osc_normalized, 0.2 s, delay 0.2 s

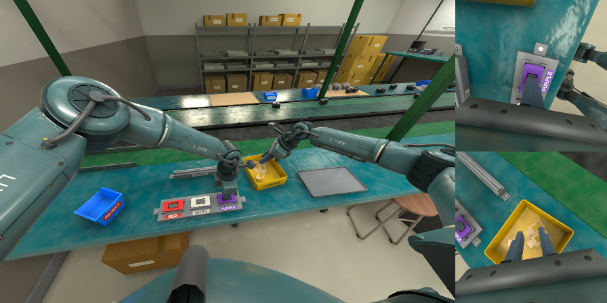R 567 -258 78, 32 44 -84, 81 -59 0, 30. L 439 -74 39, 2 1 -100, -100 3 -1, 0. Base. Head -10 40. Camera 113 -15 532, 75 -14 -64, -18 -98 0

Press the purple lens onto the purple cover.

[0.000, -0.001, 0.026, 0.000, 0.000, 0.000, 0.45, 0.001, 0.001, 0.025, 0.000, 0.000, 0.000, 1.00, 0.000, 0.000, 0.000, 0.000, 0.000]
